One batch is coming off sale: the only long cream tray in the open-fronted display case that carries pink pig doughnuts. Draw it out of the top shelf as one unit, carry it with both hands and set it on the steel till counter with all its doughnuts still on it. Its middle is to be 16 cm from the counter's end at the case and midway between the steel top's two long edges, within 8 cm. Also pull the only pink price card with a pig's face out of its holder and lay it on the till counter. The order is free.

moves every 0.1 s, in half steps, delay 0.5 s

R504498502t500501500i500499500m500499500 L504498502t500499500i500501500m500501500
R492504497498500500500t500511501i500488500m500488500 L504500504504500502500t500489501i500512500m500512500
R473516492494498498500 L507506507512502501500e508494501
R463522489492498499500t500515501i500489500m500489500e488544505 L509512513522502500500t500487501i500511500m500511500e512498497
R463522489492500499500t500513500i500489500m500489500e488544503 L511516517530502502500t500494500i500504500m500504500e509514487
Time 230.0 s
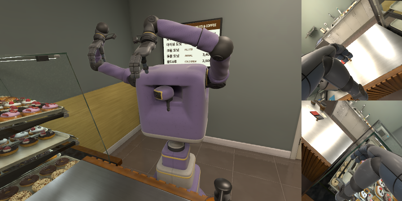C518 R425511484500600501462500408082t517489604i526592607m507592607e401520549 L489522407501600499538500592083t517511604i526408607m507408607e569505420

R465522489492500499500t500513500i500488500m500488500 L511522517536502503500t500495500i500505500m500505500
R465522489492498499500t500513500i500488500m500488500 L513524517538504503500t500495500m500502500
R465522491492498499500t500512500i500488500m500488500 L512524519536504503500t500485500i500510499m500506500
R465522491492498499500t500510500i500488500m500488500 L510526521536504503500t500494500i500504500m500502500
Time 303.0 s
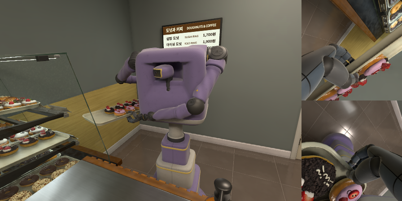C518 R499609594476554419557575534000t517536604i526551605m507551605e433554590 L455607515428462559532408479019t517472604i526438606m507437606e553576451

R525514512498496500500 L537516505506496504500
R529516514500494500500 L544520504506494504500
R529518514500494502500 L548520502504494504500
R527520510500494502500 L548520498504494506500
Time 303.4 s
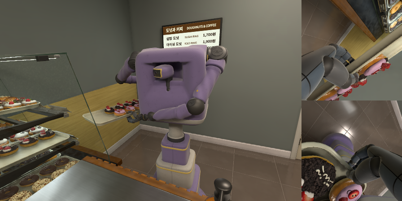C518 R499610595476554419557575534000t517536604i526551605m507551605e434555591 L456608515428462559532408479019t517472604i526438606m507438606e555577451

R525518506500494502500 L546518494504492506500
R524518500498494502500 L541518489504492506500
R524520496498494502500 L539518487504494506500
R521520492498494500500 L539516483504494506500
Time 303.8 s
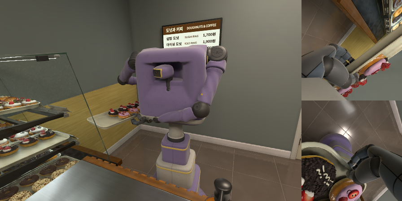C518 R505614597480555419556575536000t517536604i526551605m507551605e439558592 L464614516426462556532407480019t517472604i526438606m507438606e566585455

R517518491498494502500t504527485i500479488 L538516479504494504500
R517516489498494502500 L538514479504494506500
R515512489500494502500 L536510479504494506500
R513508491500492502500 L536506479504492506500
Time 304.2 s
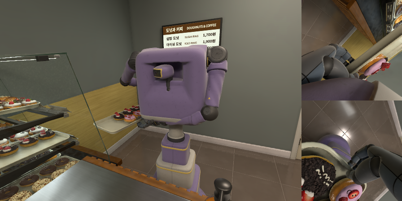C518 R510620597484555418554575539000t517536604i526551605m507551605e443561592 L473619515423462551533408481019t517472604i526438606m507438606e577589458

R509504489498492500500 L534504479502490506500
R505502490498492500500 L534500477502490506500
R501502488498490502500 L532498475504490506500
R495500486498490502500 L526498474504490506500
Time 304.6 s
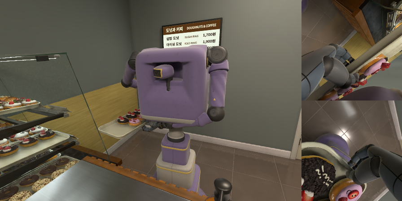C518 R514624594488555417552574542000t517536604i526551605m507551605e444564591 L481624510421462547534408483019t517472604i526438606m507438606e586590457

R487498483498490502500 L520496472502490506500
R478496482498490502500e468498480 L512494469502490506500
R468496478498490502500 L501492468502490506500
R460498471498490502500 L491492461503488508500
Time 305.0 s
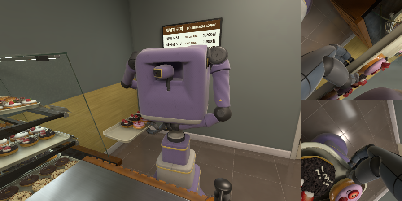C518 R515627591494556417549574546000t517536604i526551605m507551605e443565589 L489627505417462542535407485019t517472604i526438606m507438606e596591459

R453498466498490502500 L485492457503490508500
R453498460496492502500 L480494451502492506500
R454496457496492500500 L478492450502492506500
R458494455496494500500 L480488449502492506500
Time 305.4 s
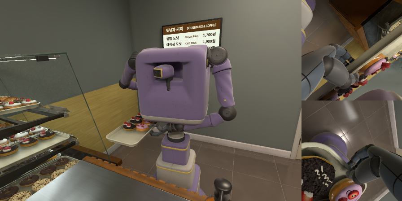C518 R511627587501556417545574550000t517536604i526551605m507551605e436564585 L492628499414463535535407488019t517472604i526438606m507438606e601591461

R462490455496496502500 L480484449501494508500
R466488455496498502500 L478482448
R468486454496498502500 L478478448500498506500
R468486452498496502500 L478480448500496506500
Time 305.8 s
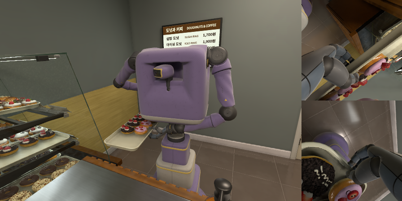C518 R501628578507555417541574553000t517536605i526551605m507551605e425559579 L489628489412462529537407491019t517472604i526438605m507438606e599591459

R468486452 L480482447
R470488450 L480486445502498506500
R472492448496498500500 L478488446502498506500
R472492450 L478490446502498506500
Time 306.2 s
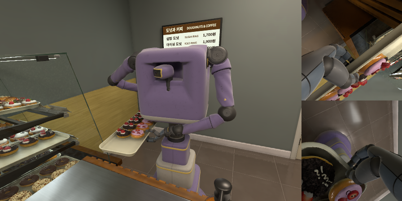C518 R493627568510555417539575554000t517536604i526551605m507551605e417553575 L484626478411462526538408493019t517472604i526438605m507438606e596588453

R472492448 L478490446502498506500
R474492448498500502500 L480492445502498504500
R476490448498498502500 L482492445
R478490446 L482492445
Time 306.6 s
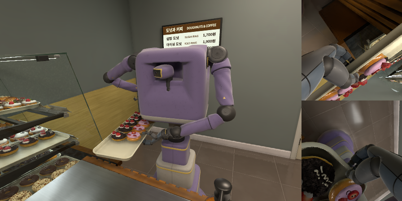C518 R486626557512555417537574555000t517536604i526551605m507551605e411546571 L479625467410462523537407494019t517472604i526438605m507438605e590584445

R481492443498502500500 L481492443502500504500
R483494443 L483494441
R487494443 L485494443502500504500
R487494443498500502500 L488496445
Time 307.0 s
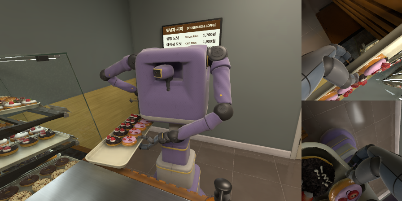C518 R480625545514555418536574556000t517536604i526551605m507551605e407541568 L474625455410463521537407494019t517472604i526438605m507438605e582578437

R489494443 L488498445502500504500e460484499
R492496446498502500500 L488498449e462492507
R494498454 L490498455504502506500e465496511
R497496464 L495496466e469498511
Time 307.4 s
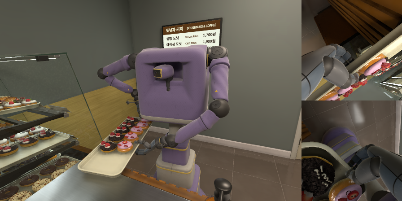C518 R475625533514556418537574557000t518536605i526551605m507551605e405539565 L470625442409464521536407493019t517472604i526438605m507438605e574571432

R500496474498502502500 L498494476
R501494488 L501494488503500508500
Re497500488
hold
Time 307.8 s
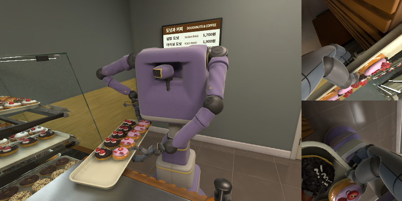C518 R472625521514557419537573558000t518536605i526551605m507551605e404540561 L467626430409465521535406493019t517472604i526438605m507438605e566568432

hold
hold
R502496494 L502492494
R499496484496502500500 L499492486
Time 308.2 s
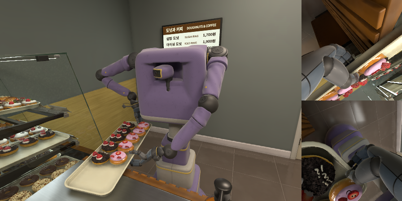C518 R472625516514558419537573558000t518536604i526551605m507551605e404541559 L466627425409464521535407491019t517472604i526438605m507438605e563567433

R496496476t502526486 L496494478e483506517
R496496474 L496496476502502504500e480508524
R498494478 L498498480502502502500e480508526
R499494484 L501502486500500498500t501484495i500520491m500513495e484506521
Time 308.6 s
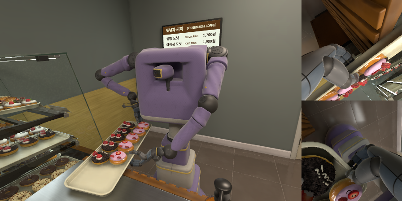C518 R472626515514557419537573558000t518536604i526551605m507551605e404541558 L465627425409464521535407491019t517472604i526438605m507438605e563567433

R501496492496502502500 L504502494t500494499i500507498m500504499e489506517
Lt501500500i500498500m500498500
L508500501t500501500i500496500m500496500
R502494500 Lt501502500i500494500m500494500
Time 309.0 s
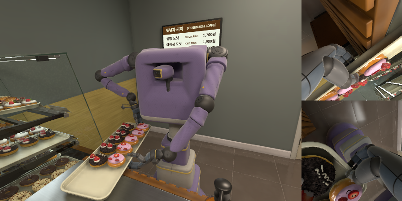C518 R470626510513557419538573558000t517536604i526551605m507551605e403542556 L464627419409465522534406491019t517473604i526439605m507439605e559568436

Lt500515501i500487501m500486501
Lt500519501i500491501m500490501
Lt500519500m500494501
Lt500508500
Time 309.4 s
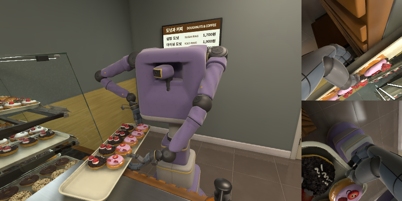C518 R470626509513557419538573557000t518536604i526551605m507551605e403543555 L464627418409466521533406491025t517477604i526436605m507436605e558568437

Lt500501500
hold
Lt500498500
hold
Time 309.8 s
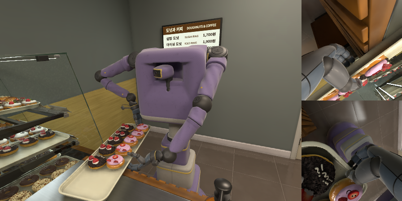C518 R470626509513557419538573557000t518536604i526551605m507551605e403543555 L464627418409465521534406491052t517494606i526426606m507426606e558569438

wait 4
L510496499500500506500
L520498496501500512500
L532496495
L540496497500500504500
L543496507
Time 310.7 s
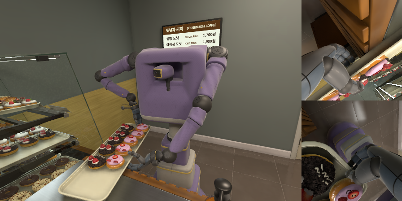C518 R470626509513557419538573557000t518536605i526551605m507551605e403543555 L464627418409465521534406491053t516494605i526426606m507426606e558569438

L542496527498498500500
L544494551498494500500
L546494571500494500500
L541494583500494502500
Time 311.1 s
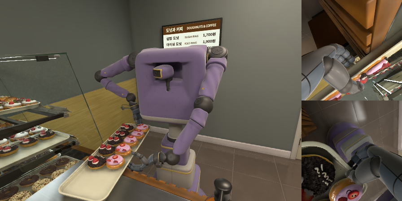C518 R470626509513557419538573557000t518536604i526551605m507551605e403543555 L471628417411460521539409491053t516494605i526426606m507426606e562570436

L535494591500492502500
L534496594500492500500
L534496594500492500500
L532496594498492502500
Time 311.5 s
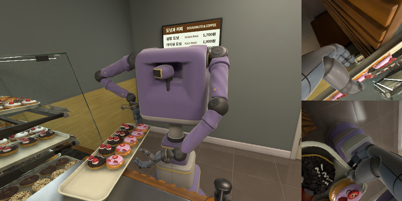C518 R470626509513557419538573557000t518536605i526551605m507551605e403543556 L479627427410460518539408492053t517494605i526426606m507426606e579571430

L530496594498492502500
Rt501526486 L526498596500492500500
L521498593500490500500
L516498579500490500500
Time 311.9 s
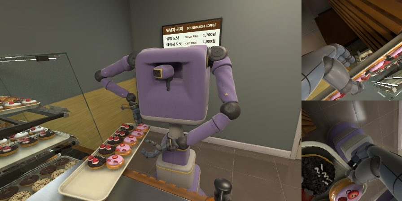C518 R470626509513557419538573557000t518536605i526551605m507551605e403542556 L486627447409460512539408494053t517494605i526426606m507426606e596581440

L511498559500492500500
L507498534
L503498514
hold
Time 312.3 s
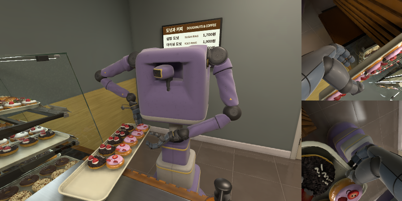C518 R470626509513557419538573557000t518536605i526551605m507551605e403542555 L491627468409460506540408497053t517494605i526426606m507426606e607591464

hold
hold
hold
hold
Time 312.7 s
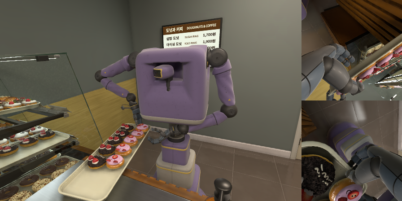C518 R470626509513557419538573557000t518536604i526551605m507551605e403543555 L492627476408460503540408499053t517494605i526426606m507426606e609593475

L502498500
hold
L500498502
hold
L502498502
L500498502
L493498507500498498500
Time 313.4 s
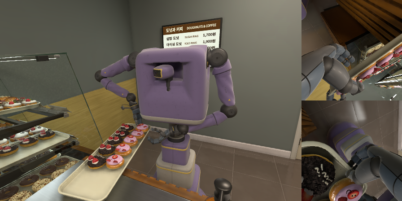C518 R470626509513557419538573557000t518536605i526551605m507551605e403542555 L492627476408460503540408499053t517494605i526426606m507426606e609593475

L483498511500496496500
L475498514500496494500
L473498514500498494500t500497500i500502500m500501500
L477498512500500496500t501487500i500509500m500505500
L485498507t500497500i500502500m500501500
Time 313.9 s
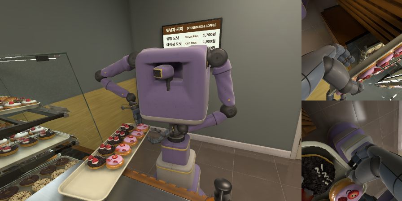C518 R470626509513557419538573557000t518536604i526551605m507551605e403542555 L491627477408460503540408499053t517494605i526426606m507426606e608594477

Lt501484498i500511498m500506499
Lt500503500i500501500m500501500
Lt500499500i500503500m500503500
Lt499498501i500504501m500504501
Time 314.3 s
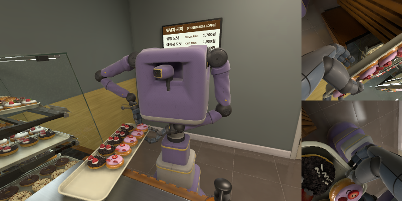C518 R470626509513557419538573557000t518536604i526551605m507551605e403543555 L485627480407464502536407500048t517491606i526428606m507428606e603595485

Lt500497500
L500498502t500496500i500504500m500504500
Lt500496500i500505500m500505500
L502496500500500500500i500505500m500505500
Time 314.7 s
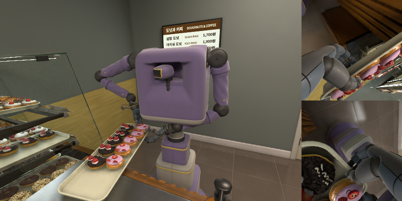C518 R470626509513557419538573557000t518536604i526551605m507551605e403543555 L484627480407464502536407500036t517484605i526432606m507432606e602595485

Rt500526486 Lt500496500i500500501m500499500
Lt500496500i500499500m500499500
Lt501491498i500508498m500505499
Lt502479493i500519493m500512496
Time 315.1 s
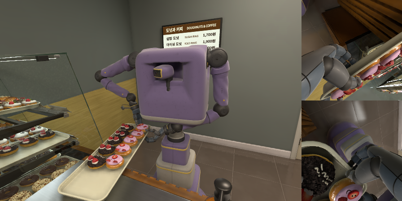C518 R470626509513557419538573557000t518536604i526551605m507551605e403543555 L484628480407464502536407500030t517482606i526437606m507437606e602595485

Lt503469486i500526488m500516494
Lm500515495
Li500525489
Lt503472488
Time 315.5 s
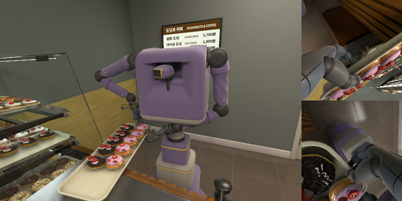C518 R470626509513557419538573557000t517536604i526551605m507551605e403543555 L484627480407464502536407500026t517478606i526437607m507437607e602595485

hold
hold
hold
hold
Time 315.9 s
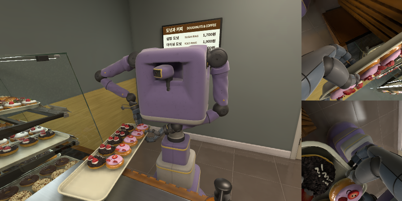C518 R470626509513557419538573557000t517536604i526551605m507551605e403543555 L483628480406466502534406500019t517474604i526440606m507439606e602595486

hold
L504498502
hold
hold
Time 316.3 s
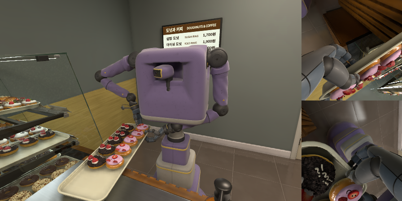C518 R470626509513557419538573557000t517536604i526551605m507551605e403543555 L483628480406466502534406500019t517474604i526440606m507439606e602595487

R499494488498502502500 L501496486
R496494472 L496496470500502504500
R492494450496504502500 L492496448500504504500
R491494439496506502500 L487496435500506506500
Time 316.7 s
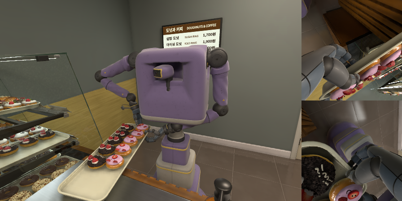C518 R470626509513557419538573557000t517536604i526551605m507551605e403543555 L483628480406466502534406500019t517474604i526440606m507440606e602595487

R492494430498508502500 L484496427500506506500
R492492426498508500500 L484494425500506506500
R492494426496506500500 L484494427500506506500
R494494426496506502500 L484494427500508506500
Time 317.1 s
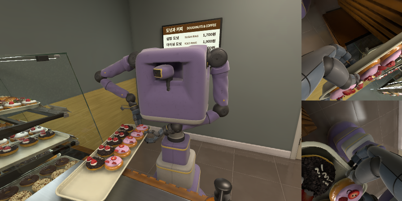C518 R469626501511557419539573556000t517536604i526551605m507551605e403544553 L482628472406466504533406499019t517474604i526440606m507440606e600595480

R496494426496508502500 L486494429500508504500
R496494426496508502500 L486496429500508504500
R494492426496508502500 L486496431500508506500
R496492424496508502500 L486496429500508506500
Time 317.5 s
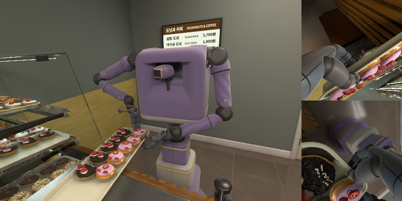C518 R467626488508557419541572555000t517536604i526551605m507551605e403547544 L479628458406466507534406498020t517475604i526440606m507440606e594590456

R496494424496510502500 L486496429500508506500
R496494424496510502500 L488498431500508504500
R496494426496508502500 L489498433502508504500
R496492430494508502500 L489498437502508506500
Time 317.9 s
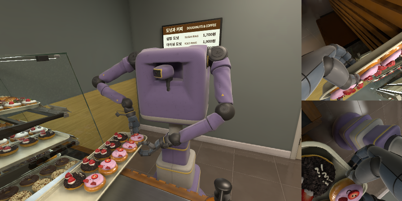C518 R465626472504558418544572553000t517536604i526551605m507551605e404551534 L475628441407466512533406496020t517475604i526440606m507440606e583576435

R497492442 L492498450502506506500
R499494458496506502500 L495498466502504504500
R500494476 L499498486
hold
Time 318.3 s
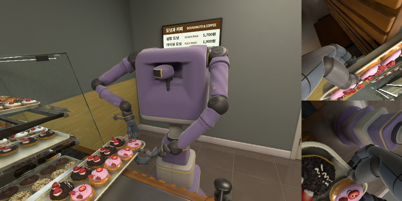C518 R464626456499558418547572551000t517536604i526551605m507551605e406554523 L472627424407467517533406494020t517475604i526440606m507440606e570566428

R502492498 L503498508502500506500
hold
hold
hold
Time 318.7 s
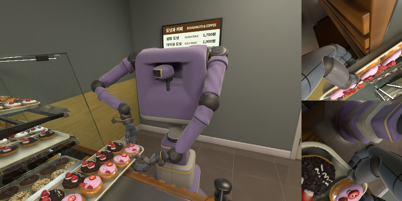C518 R463626447496558418549572549000t517536604i526551605m507551605e408555518 L470627415408467521532406493019t517475604i526440606m507440606e563564431

L502496502500500500500
hold
hold
hold
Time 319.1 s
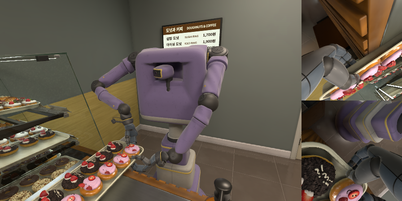C518 R463626447496558418549572549000t517536604i526551605m507551605e408555517 L470627415408467521533406493019t517475604i526440606m507440606e562565431

hold
Lt501484495i500514495m500508498
Lt500499500i500501500m500501500
Lt500502500i500498500m500498500
